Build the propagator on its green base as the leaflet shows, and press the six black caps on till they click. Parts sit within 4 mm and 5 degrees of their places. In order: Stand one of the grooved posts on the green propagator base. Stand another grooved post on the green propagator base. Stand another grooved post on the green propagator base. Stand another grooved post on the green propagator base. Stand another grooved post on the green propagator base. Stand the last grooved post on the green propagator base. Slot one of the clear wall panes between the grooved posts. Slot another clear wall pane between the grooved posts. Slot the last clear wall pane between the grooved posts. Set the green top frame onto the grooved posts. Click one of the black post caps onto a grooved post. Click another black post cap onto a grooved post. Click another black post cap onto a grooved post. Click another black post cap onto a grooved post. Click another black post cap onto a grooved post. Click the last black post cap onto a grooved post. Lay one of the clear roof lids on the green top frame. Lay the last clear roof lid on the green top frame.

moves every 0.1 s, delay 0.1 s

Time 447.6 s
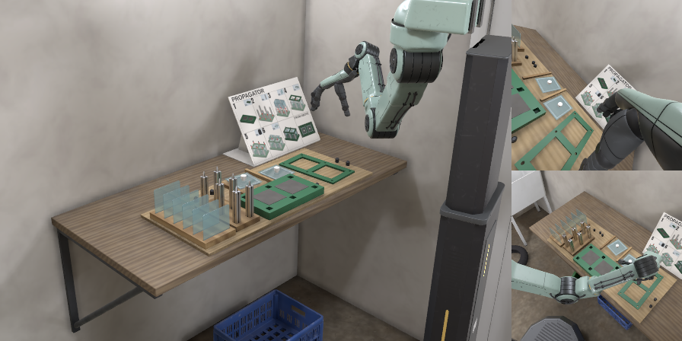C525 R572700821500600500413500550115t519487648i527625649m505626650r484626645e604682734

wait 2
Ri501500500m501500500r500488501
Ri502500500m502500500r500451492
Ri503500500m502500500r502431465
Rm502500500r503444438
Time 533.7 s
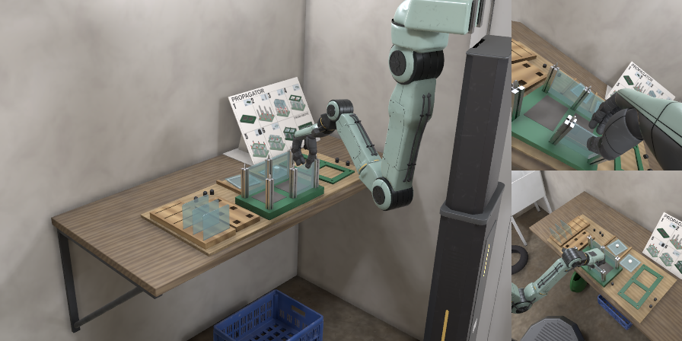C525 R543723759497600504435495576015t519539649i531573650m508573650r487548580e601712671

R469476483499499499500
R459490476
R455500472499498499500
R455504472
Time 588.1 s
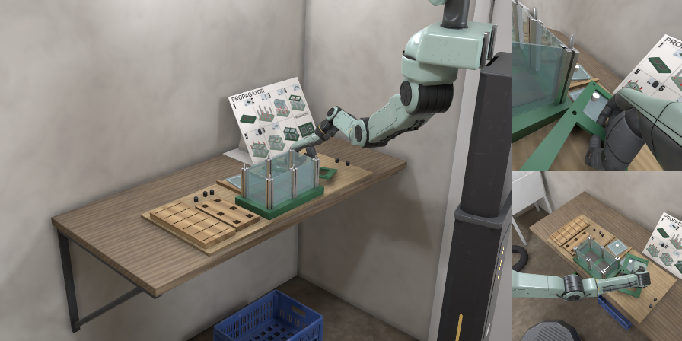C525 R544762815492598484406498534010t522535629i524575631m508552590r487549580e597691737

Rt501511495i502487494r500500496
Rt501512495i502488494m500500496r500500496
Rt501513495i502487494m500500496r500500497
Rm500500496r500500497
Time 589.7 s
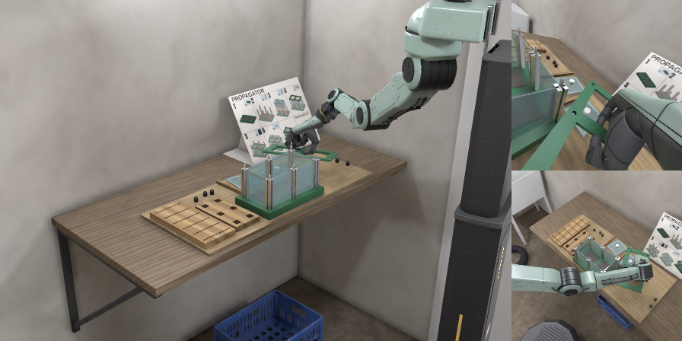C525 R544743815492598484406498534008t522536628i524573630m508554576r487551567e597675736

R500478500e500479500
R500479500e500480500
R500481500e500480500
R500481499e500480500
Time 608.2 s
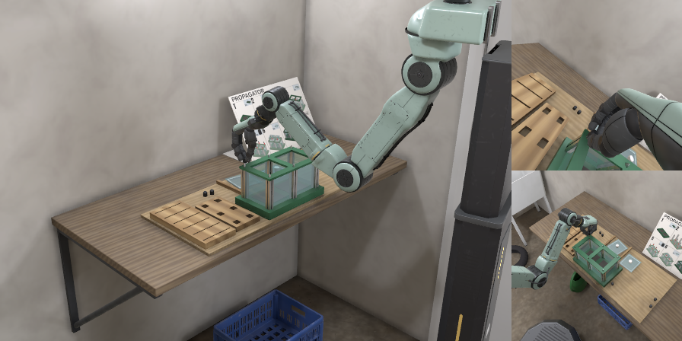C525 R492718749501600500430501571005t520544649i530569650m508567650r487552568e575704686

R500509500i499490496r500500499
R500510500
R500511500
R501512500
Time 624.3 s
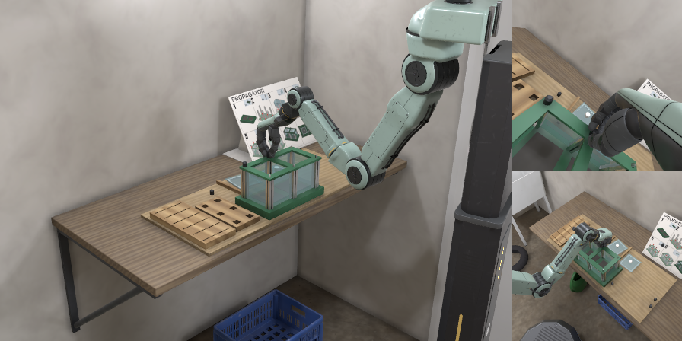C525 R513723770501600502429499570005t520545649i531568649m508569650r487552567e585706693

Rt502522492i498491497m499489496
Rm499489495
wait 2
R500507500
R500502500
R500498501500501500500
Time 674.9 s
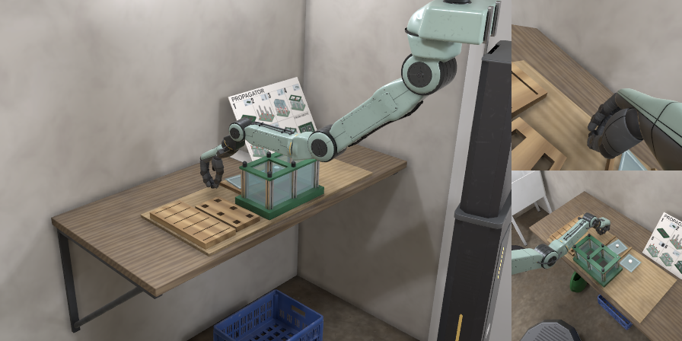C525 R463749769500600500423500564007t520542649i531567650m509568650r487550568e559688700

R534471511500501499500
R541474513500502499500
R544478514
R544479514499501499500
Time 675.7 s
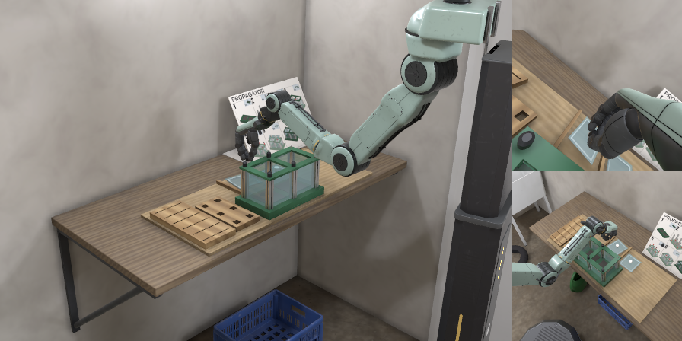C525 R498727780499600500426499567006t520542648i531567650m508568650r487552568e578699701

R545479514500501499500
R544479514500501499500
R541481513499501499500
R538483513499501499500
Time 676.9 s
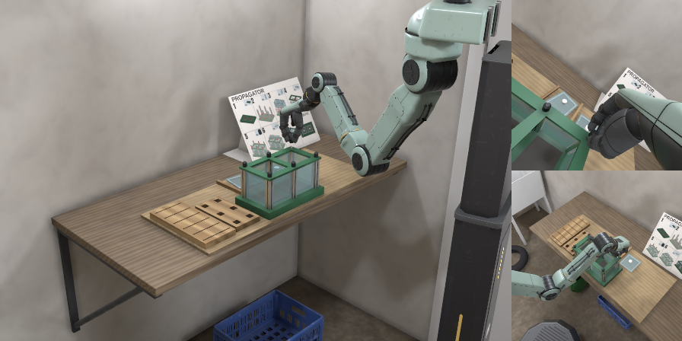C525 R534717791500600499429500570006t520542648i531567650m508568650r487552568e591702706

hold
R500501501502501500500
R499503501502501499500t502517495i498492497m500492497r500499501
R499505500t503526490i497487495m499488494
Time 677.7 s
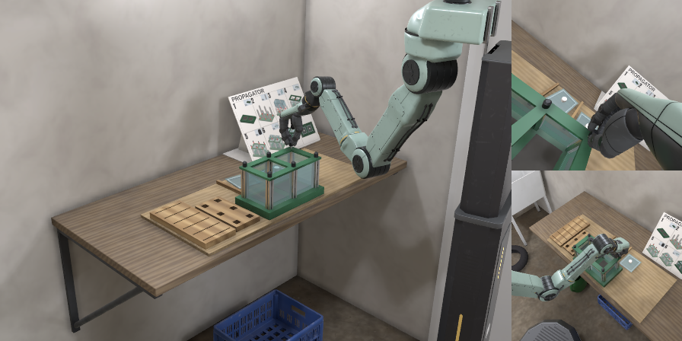C525 R534721791501600501429500571003t520544648i531567650m507567650r487551568e592703704

R500510500
R500512500500500500500
R500512500
hold
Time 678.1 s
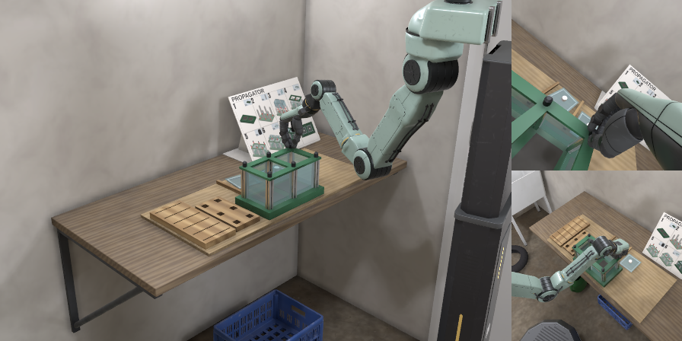C525 R534722791500600503429498571003t520544648i532566650m508567650r487551568e592703703

hold
R500506499
R500501499
R499498500
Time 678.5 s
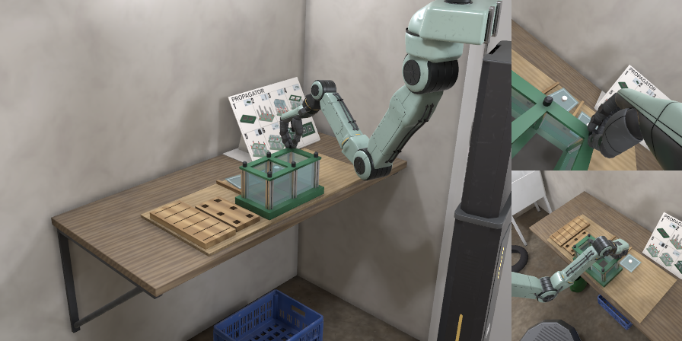C525 R534722791500600502429499571003t520544648i532566650m508567650r487551568e592703703

R500496500
R500496500
hold
hold
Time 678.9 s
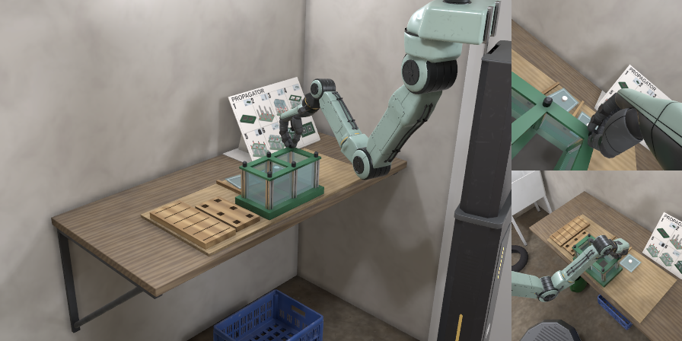C525 R534722791501600501429499571004t520544648i532566650m508568650r487551568e592703703

hold
R500501500t502520493i497490496m499490495
R500503500t501507498i499496499m500496499
Rt500499500i500501500m500501500
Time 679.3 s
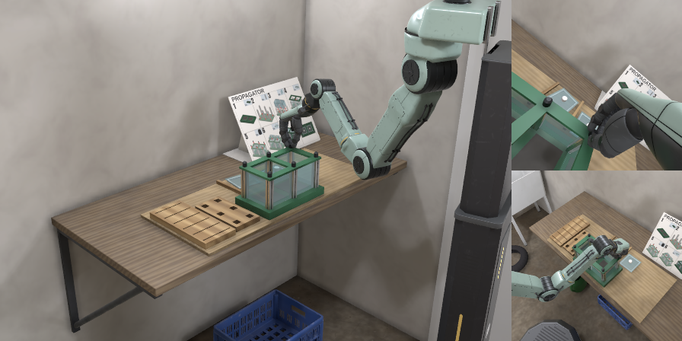C525 R534722791501600502429499571005t520543648i532567650m508568650r487551568e592703703

hold
Ri500501500
Rt500500499i500501500m500501500
Rt500498500i500503500m500503500
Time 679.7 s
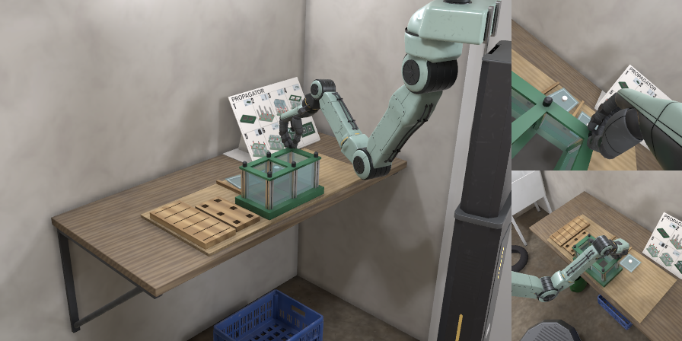C525 R534722791501600502429499571008t520542648i532569650m508569650r487551568e592703703

Rt500494500i500509500m500508500r500499503
Rt500492500i499511499m500510499r500498507
Rt500495500i499506499m500505499r500497508
Rt500499500i499501500m500501500r500499507
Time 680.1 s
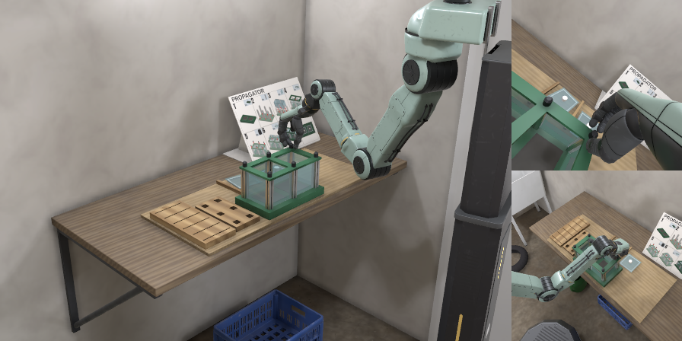C525 R534722791501600502429499571025t520534648i531579650m508579649r487549574e592703703

R500494500r500500505
R501488501r500500503
R502484506
R503485514500501500500t500498500i500502500m500502500
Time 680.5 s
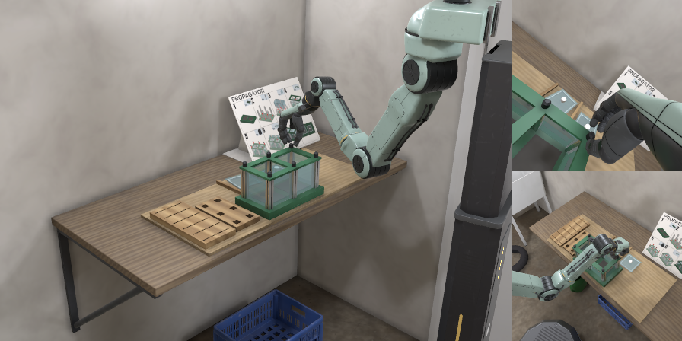C525 R534718792501600502429499571023t520535648i531578650m508578650r487548579e591702706

R503501526500502500500t500496500i500504500m500503500
R500520535499502500500i500503500m500503500
R491533534499503500500
R482538528500503501500
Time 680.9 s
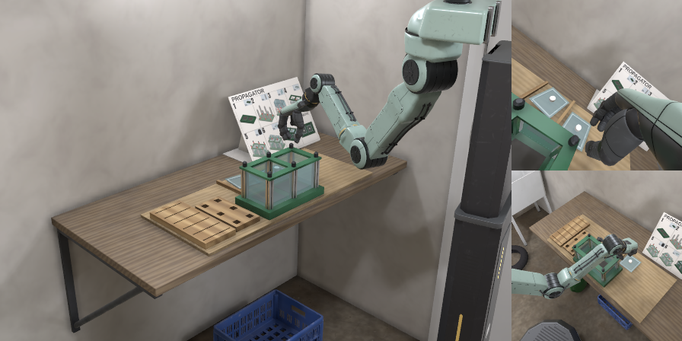C525 R533724806501600500432501573030t519531648i531581650m508581650r487548579e590696713

R477538518501502501500
R477536511501502501500
R481534506501502500500
R486530504501502500500
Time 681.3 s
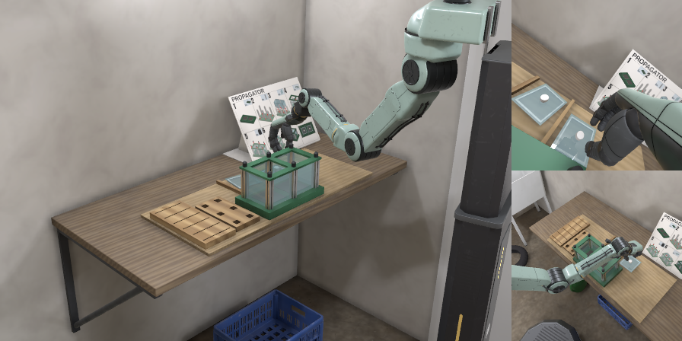C525 R524740812501600499434501575031t519531648i531581650m508581650r487548579e585692716

R492526502
R496521500501501501500
R498515499
R499509499
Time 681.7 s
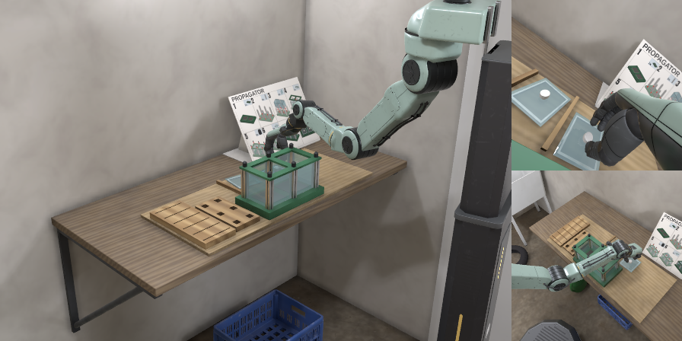C525 R522749812500600499435501576031t519531648i531581650m508581650r487548579e584692716

hold
R500501500
hold
hold
R500503500501501500500
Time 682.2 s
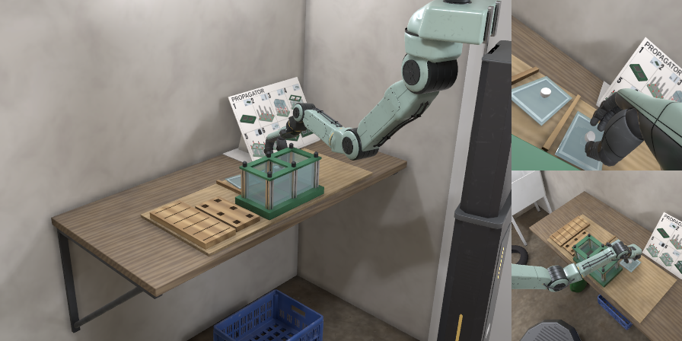C525 R521750812500600500435500576031t519531648i531581650m508581650r487548579e584692716

R500505500
R500506499
R500506500
R500508500
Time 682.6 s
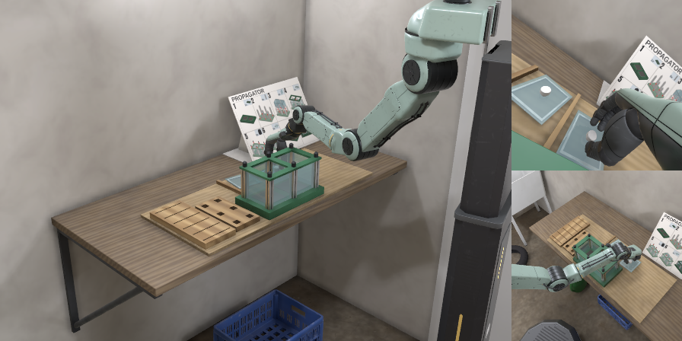C525 R521753812500600500436500577031t519531648i531581650m508581650r487548579e584692716

R500508500t500502500i500498500m500498500
R500507500t500505500i500495500m500495500
R500505500i500495500m500495500
R500502500t500504500i500494500m500495500
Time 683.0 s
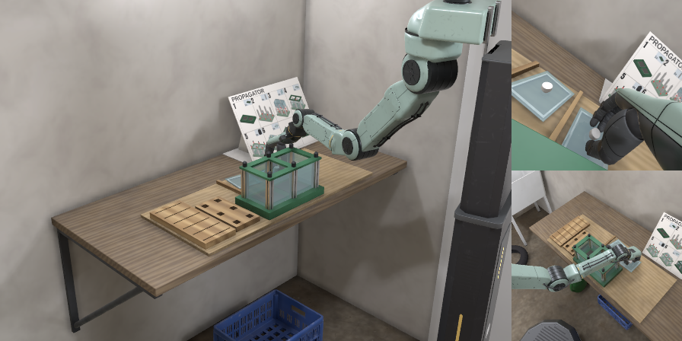C525 R521756813500600500436500577023t520535648i531577650m508577650r487548579e584692716

Rt500503500i500495500m500495500
Rt500503500i500494500m500495500
Rt500504500i500494500m500495500
Rt500499500i500494500m500500499
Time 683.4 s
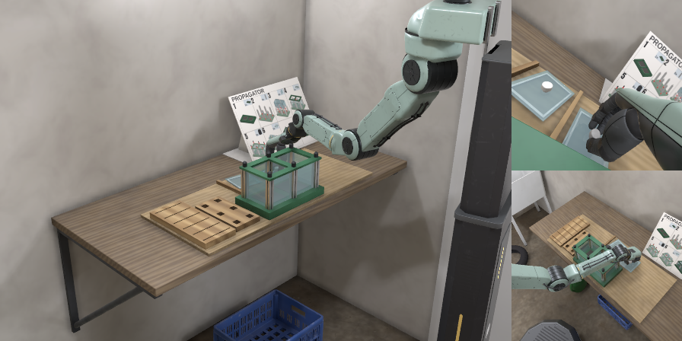C525 R521756813500600501436499577015t520537649i531570651m508572651r487548579e584692716

Rt500503499i500498499m500498499
Rt501509498i499497498m500496498r500500498
Rt501511497m499495498r500500496
hold
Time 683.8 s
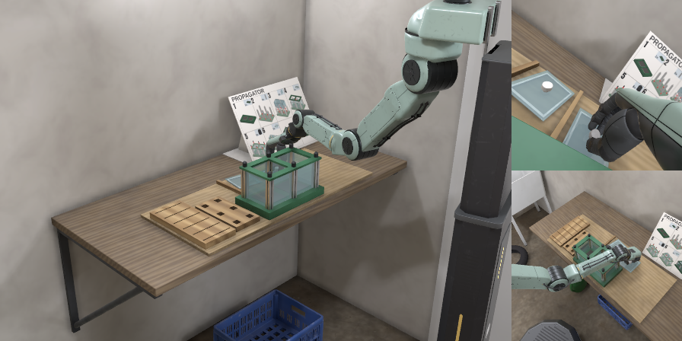C525 R522756813500600501436500577013t520538649i531569650m508572650r487548577e584692716

Ri499496499r500500496
R500499500i499495499m500495499r500500497
R500493500r500500497
R500487500t500509498i499495498r500501497
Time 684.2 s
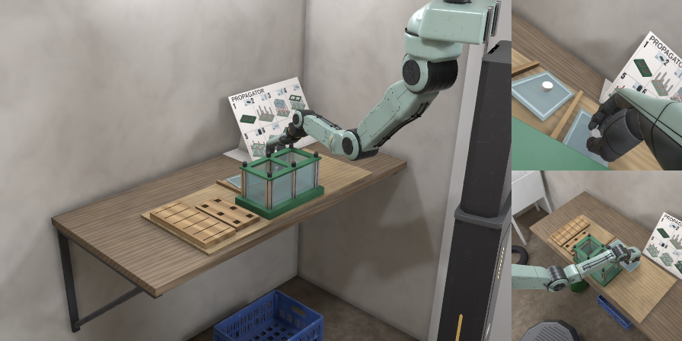C525 R522755812500600501436500577013t520539648i531569650m508572650r487548573e584692716

R498477503t500510498m500494498r500501497
R496469505r500501497
R495459506t501512496i499495498m500494497
R496452505t501513496i499494498r500501498
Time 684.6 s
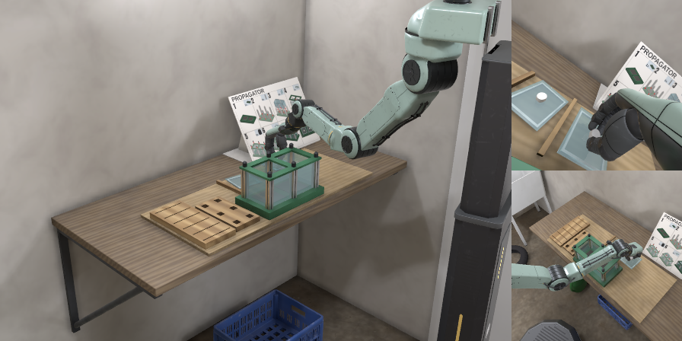C525 R520742814500600501436499577012t520539649i531569650m508571650r487550569e583690718

R497448500r500502499
R499448492
R503450482r499501499
R507456472
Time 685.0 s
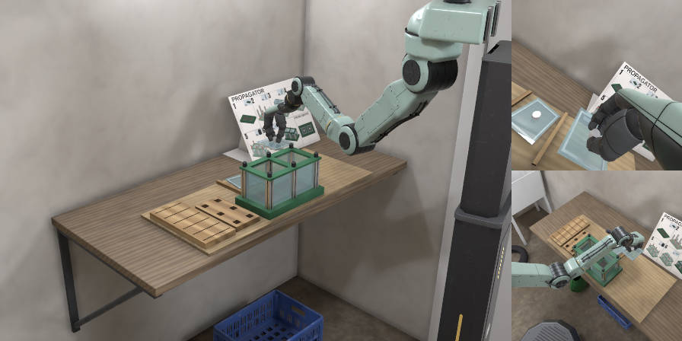C525 R520720811500600501436499577012t520539648i531569650m508572650r486552568e582690718

R511466462
R514476456
R516486452
R516493450
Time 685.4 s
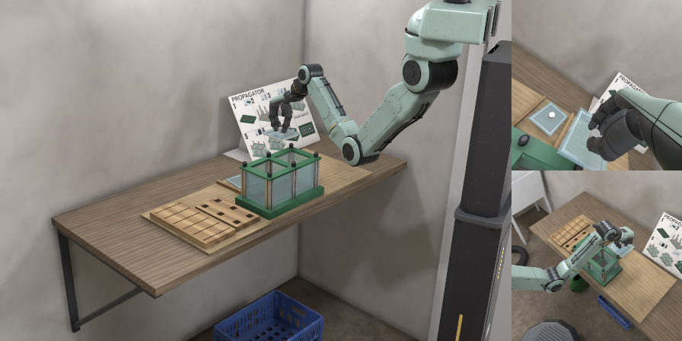C525 R526708792499600502436498577012t520539648i531569650m508572650r486552567e585698709

R516498452498499499500
R515502456
R512510465
R509518474
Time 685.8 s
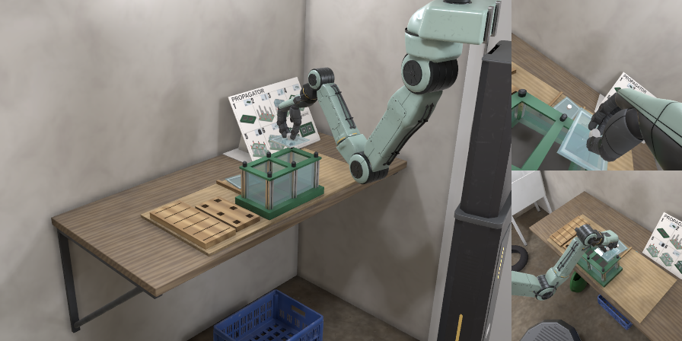C525 R532709774499600501436498576012t520539648i531569650m508572650r486552567e590706696

R505521485
R502520495
R500515500
R500509500
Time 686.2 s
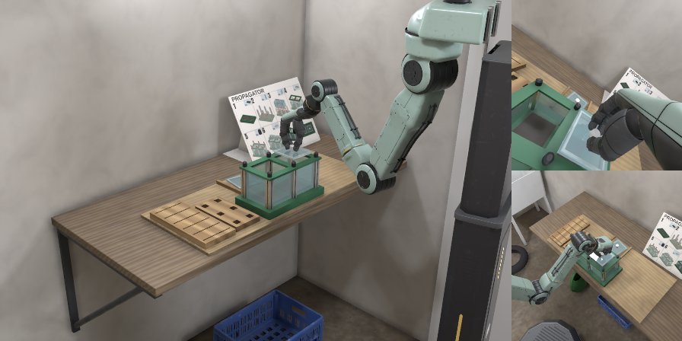C525 R533717770500600500435500576012t520539648i531569650m508572650r486552567e594709690

R500504499
R500502499
R500501500
hold
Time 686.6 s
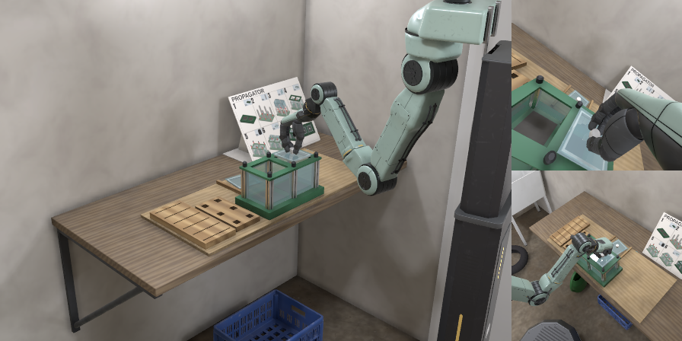C525 R533718770500600500435500576012t520539648i531569650m508572650r486552567e594710690

hold
R501500500502500499500
R501501500504499499500
R500503500
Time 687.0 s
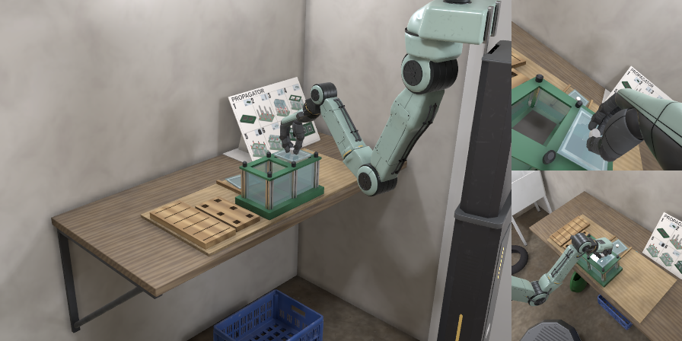C525 R534719770501600503435498576012t520539648i531569650m508572650r486552567e595710688

R500504500
R500505500
R500505500
R500504500
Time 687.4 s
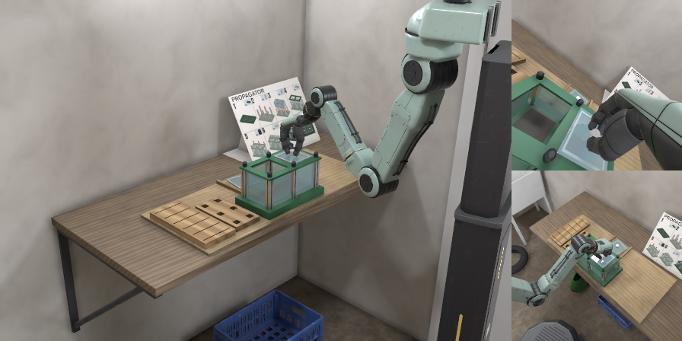C525 R534721770501600504435498576012t520539648i531569650m508572650r486552567e595711687

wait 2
Rt500509498i499496499m500495498
Rt500503499i500499499m500498499
Rt500499500i500501500m500501500
hold
Ri500501500m500501500
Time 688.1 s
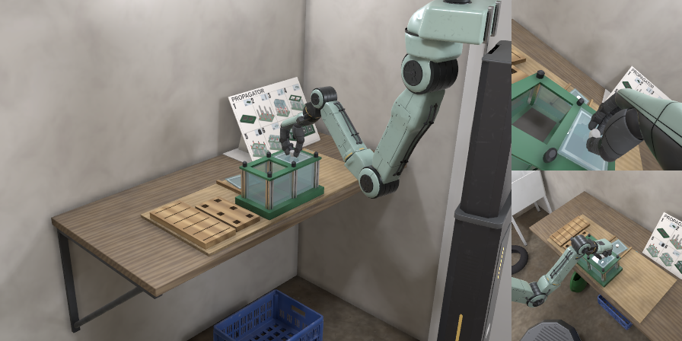C525 R534721770501600504435498576015t520537648i531570650m508573650r486552567e595711687

Rt500499500i500501500m500501500
Rt500497500i500503500m500503500
Rt500493500i500509500m500508500r500499504
R500499500t500493500i500509500r501497507
Rt500497500r501497508
Rr500499507
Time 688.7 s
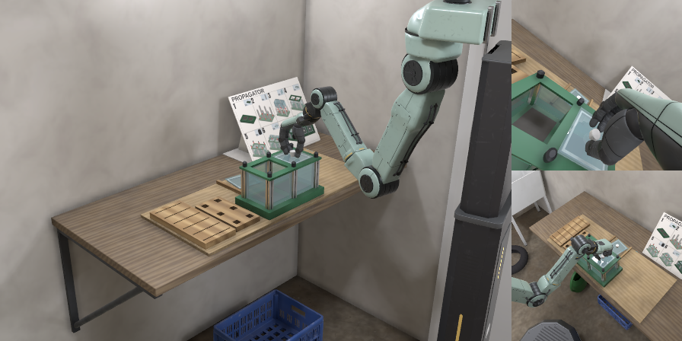C525 R534721770501600504435498576031t520530649i531580650m508581650r486549573e595711687

R500494500r500500505
R499488500r500500503
R495481502
R489478505r500500501
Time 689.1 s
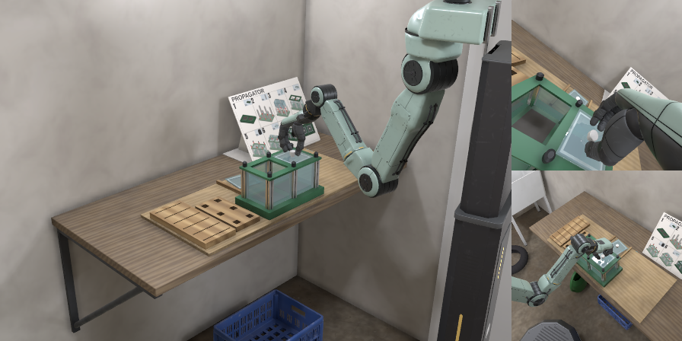C525 R533718770501600504435498576031t520531649i531581650m508581650r487549579e593710690

R476486513
R464499520499500500500
R457508523
R455514523
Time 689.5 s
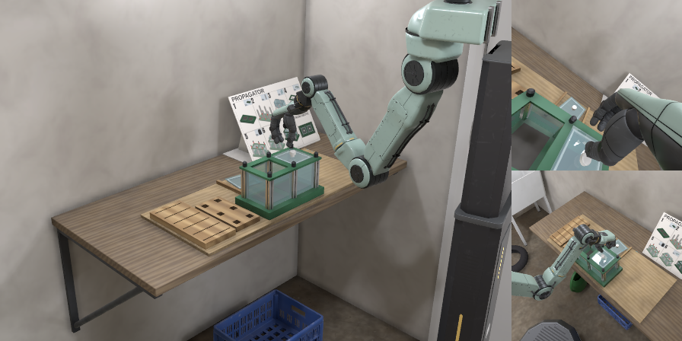C525 R524713775501600503435499576031t520531649i531581650m508581650r486549580e587705696

R457519522500501501500
R459523522
R461528520500500501500
R465533518
